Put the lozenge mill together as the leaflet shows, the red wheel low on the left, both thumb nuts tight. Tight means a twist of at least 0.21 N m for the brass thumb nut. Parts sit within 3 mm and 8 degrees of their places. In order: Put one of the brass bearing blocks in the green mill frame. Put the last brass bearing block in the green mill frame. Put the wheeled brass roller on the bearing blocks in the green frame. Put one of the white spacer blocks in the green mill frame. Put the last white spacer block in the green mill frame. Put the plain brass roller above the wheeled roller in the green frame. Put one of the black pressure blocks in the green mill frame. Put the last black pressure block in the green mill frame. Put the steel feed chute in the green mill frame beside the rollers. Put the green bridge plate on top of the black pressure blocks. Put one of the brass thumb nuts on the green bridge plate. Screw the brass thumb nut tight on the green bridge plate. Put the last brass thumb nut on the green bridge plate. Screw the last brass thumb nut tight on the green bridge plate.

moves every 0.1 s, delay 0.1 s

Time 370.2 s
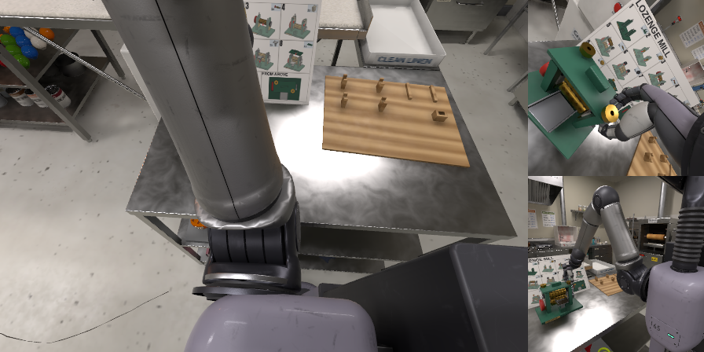C560 R482603372500600499492501600038t512514604i520564606m505564605r491534555e483507296 E414560

R500499500501488500500e506501504
R500499499500488500500
R499499499500488500500e502501504
R500499499500488500500e502501504
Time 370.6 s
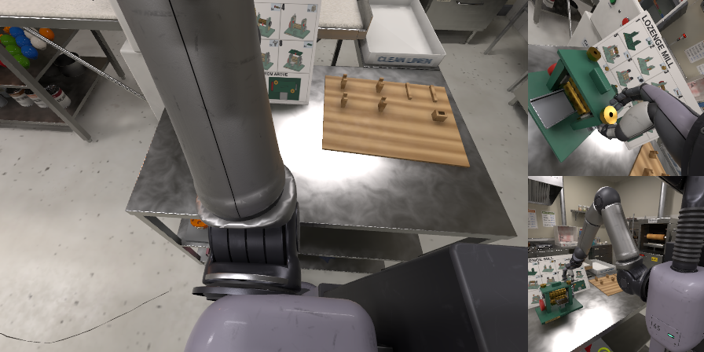C560 R482602372500600500478500598038t512514604i520564606m505564605r491534555e485507297 E414560

R500499499500488500500e500502505
R500500499500486500500e498503506
R499500499500483500500t500502500i500496500m500497500e496504507
R499499499500486500500t500505500i500494500m500495500e493504507
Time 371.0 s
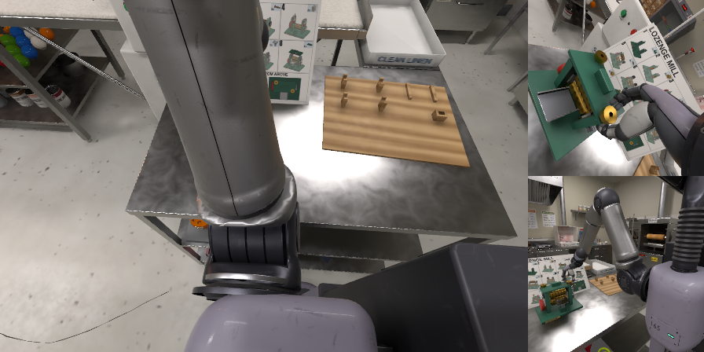C560 R482602372500600500465500594038t512514604i520564606m505564605r491534555e485507298 E414560

R500499499i500494500m500495500e491503505
Rt500504500i500495500m500495500e489503503
R500499499500501500500t500504500m500496500e486504501
R500499499500518500500e457511492
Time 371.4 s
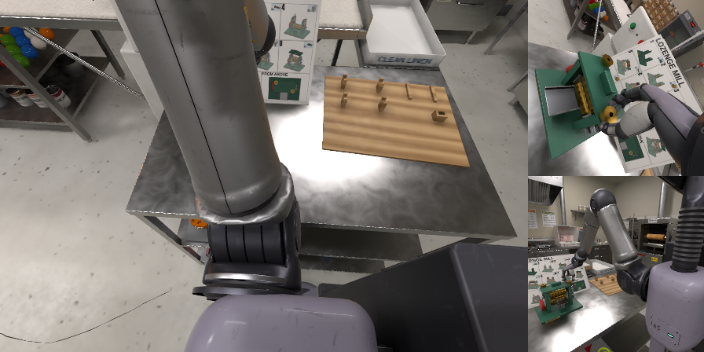C560 R482602372500600500453500588027t512519604i520558606m505559605r491534555e483508300 E414560

R500500499500540500500t500503499i499496499m500498499e431520482
R499500499500552499500t501516496i498489497m500492497r500500498
R498500498501553499500t503527490i498484494m499487494
R499500499501550500500t505525491i498486495m499489495r500500497
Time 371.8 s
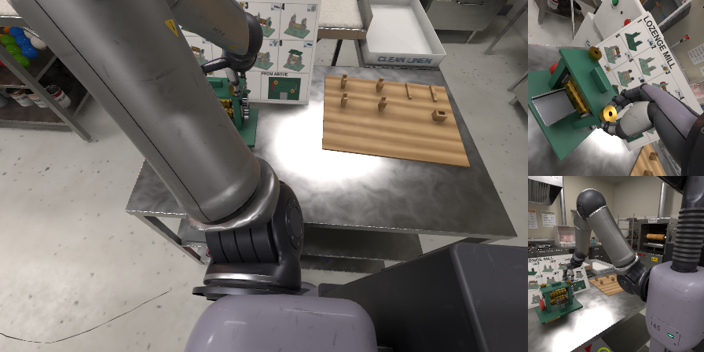C560 R482602372500600499486501599022t511521604i520556606m505556605r491534555e465513295 E414560

R499500499501549500500t506523492i498486496m499489496
R499500500500550500500t506519494i498488497m500491497r500500498
R499500500500552499500t505516495i498490497m500493498r500500498
R500500500500558499500t505512497i499492498m500495499r500500498e456590503
